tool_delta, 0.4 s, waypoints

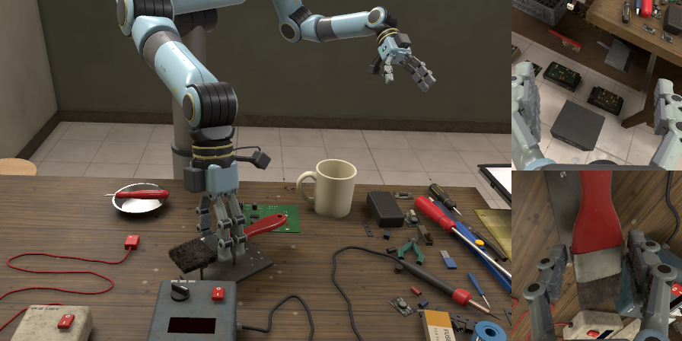R -46 506 617, 6 95 -30, 61 -27 -74, 60. L 412 426 1186, 22 50 -84, -92 -19 -35, 104. Camera 567, 2 50 86, 100 -3 0

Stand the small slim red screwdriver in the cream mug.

R499493450500500500500 L500500499
